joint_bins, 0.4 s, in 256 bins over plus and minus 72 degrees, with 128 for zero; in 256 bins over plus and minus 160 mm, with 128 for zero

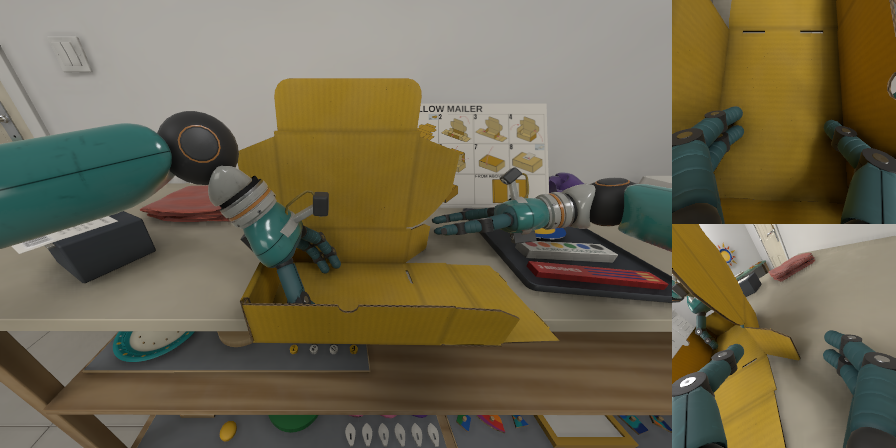R joints 44 35 -10 49 111 -80 21, 569 -207 857, 20 93 -30, 87 -30 -38, 90, tips 0 -54 146, 12 52 147, -12 53 147. L joints 51 36 -45 97 71 -71 52, 447 15 822, 3 -54 -84, -100 3 -6, 90, tips 0 54 146, 12 -53 147, -12 -54 146. Torso joints 478. Base. Head 0 28. Camera 198 0 1060, 88 0 -47, 0 -100 0

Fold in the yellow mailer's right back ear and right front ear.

132 124 127 122 128 125 125 182 128 128 128 128 128 128 128 128 128 128 128 128 128 128 128 128 182 128 128 128 128 128 128 128 129 128 128 128 128 128 128 128
